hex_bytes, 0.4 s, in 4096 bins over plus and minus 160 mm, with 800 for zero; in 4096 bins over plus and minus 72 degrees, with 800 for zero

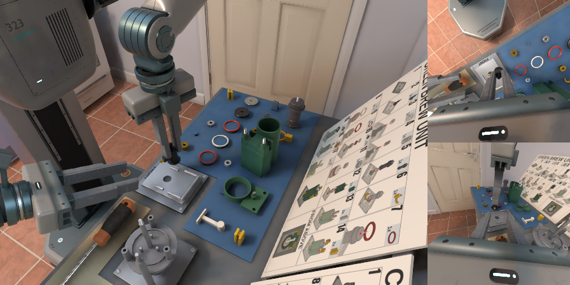R -195 452 377, 76 35 55, 58 0 -81, 46. L -113 460 458, 0 100 0, 78 0 63, 17. Camera 538, -3 70 72, 100 4 0

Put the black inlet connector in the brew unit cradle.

7FF8037FC800800800A497A36E08667FD80366AF04
